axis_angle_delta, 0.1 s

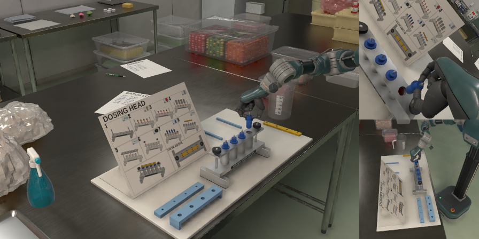R 480 -207 178, 0 0 -100, 100 -8 0, 5, tips 18 32 107, 18 59 109, 6 45 63, -10 43 56, -22 42 51. Base. Camera 412 1161 861, 21 -87 -45, -97 -23 -1

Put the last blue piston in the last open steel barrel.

position: -0.6 1.3 -0.7; rotation: 0.29 0.85 0.45 0.3; gripper: 0.0; thumb: 0.0 0.5 -0.3; index: 0.2 -0.9 -0.5; middle: 0.0 0.0 0.0; ring: 0.0 0.0 0.0; little: 0.1 -0.1 0.1
base: 0.0 0.0 0.0
